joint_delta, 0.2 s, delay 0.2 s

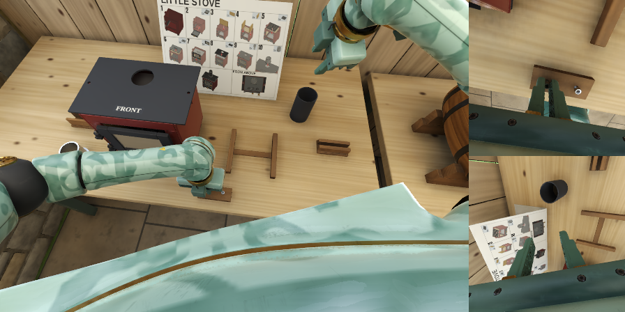R joints 47 56 -37 126 97 -124 11, 456 -299 313, 42 -6 -91, -90 13 -42, 40. L joints 58 14 -102 94 79 -90 94, 320 15 31, 0 0 -100, -37 -93 0, 8. Torso joints 399. Base. Head -14 64. Camera 107 -16 655, 43 -11 -90, -25 -97 0

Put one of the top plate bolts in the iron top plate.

L564515516596585425616492 B500500500
